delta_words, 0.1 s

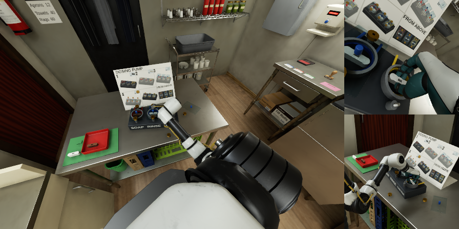R -20 603 532, -1 100 9, -7 -9 99, 12, tips 15 33 124, 23 59 125, 6 59 125, -10 44 56, -22 41 51. Base. Head -40 50. Camera 683, 0 77 64, 100 0 0

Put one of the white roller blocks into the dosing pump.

R up 1 tipaway 0 open 4t500497500i500503500m500503500r500500500l500500500 B500500500
